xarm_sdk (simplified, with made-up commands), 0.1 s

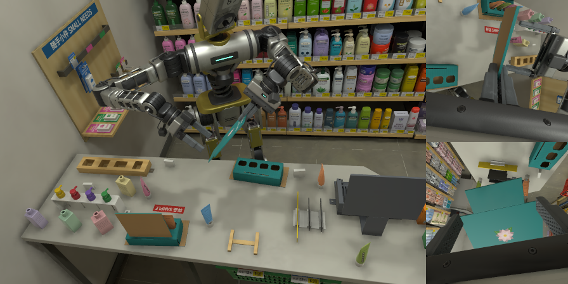R 489 -181 296, 50 61 -61, -86 35 -36, 110. L 516 -42 369, 0 -71 -71, -51 -61 61, 2. Base. Camera 1286 -220 1027, -73 6 -68, 22 96 -15
right.set_servo_cartesian([488.9, -181.0, 295.6, -149.4, 44.8, -89.5])
right.set_gripper_position(850)
left.set_servo_cartesian([515.8, -42.2, 368.7, 139.1, -21.0, -22.5])
left.set_gripper_position(18)
base.move(0.0, 0.0, 0.0)

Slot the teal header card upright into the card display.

right.set_servo_cartesian([485.9, -192.7, 290.8, -147.3, 41.6, -85.5])
right.set_gripper_position(819)
left.set_servo_cartesian([512.4, -39.3, 363.9, 141.4, -23.1, -25.4])
left.set_gripper_position(27)
